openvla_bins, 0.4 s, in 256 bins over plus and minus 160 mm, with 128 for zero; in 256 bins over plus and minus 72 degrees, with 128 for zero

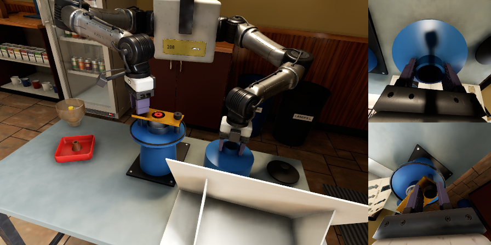R -137 -50 659, -6 84 54, -55 -48 69, 32. L 160 84 725, -7 84 54, 96 20 -18, 57. Camera 552, 6 -84 -54

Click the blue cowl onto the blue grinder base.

128 128 128 134 57 82 86 128 128 128 128 128 128 125
